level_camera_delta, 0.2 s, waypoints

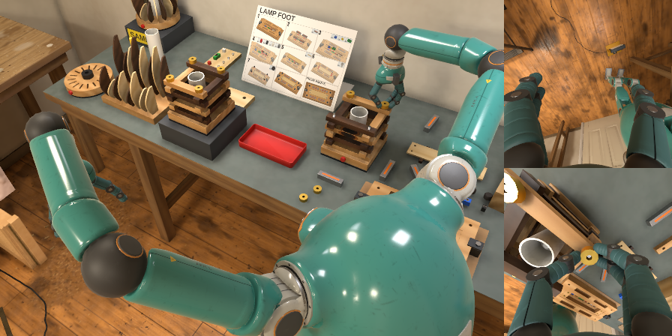R 377 930 1146, 0 100 0, 98 0 22, 17, tips 0 -18 145, 12 16 146, -12 17 146. L -391 754 602, 0 100 1, 84 -1 54, 126, tips 0 75 145, 12 -74 147, -12 -74 147. Base. Camera 1112, -4 73 69, 100 5 0

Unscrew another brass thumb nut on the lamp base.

R500499499500443500485t500517492i500488495m500485494 L500500500 B500500500
